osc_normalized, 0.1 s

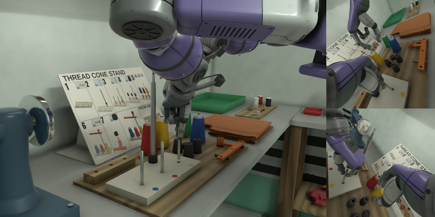R 517 -56 183, 0 0 -100, 77 64 0, 35, tips 15 22 124, 23 72 125, 6 72 125, -10 40 66. L 453 54 116, 0 0 -100, -76 64 0, 0, tips 15 -36 124, 16 -55 126, 6 -45 66, -10 -41 59. Base. Camera 41 734 360, 55 -81 -21, -82 -57 1

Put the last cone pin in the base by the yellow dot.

[0.000, 0.000, 0.000, 0.000, 0.000, 0.000, 0.28, 0.000, 0.000, 0.000, 0.000, 0.000, 0.000, 0.000, 0.000, 0.000, 0.000, 0.000, 0.000, 0.000, 0.000, 0.000, 0.000, 0.000, 0.000, 1.00, 0.000, 0.000, 0.000, 0.000, 0.000, 0.000, 0.000, 0.000, 0.000, 0.000, 0.000, 0.000, 0.000, 0.000, 0.000]
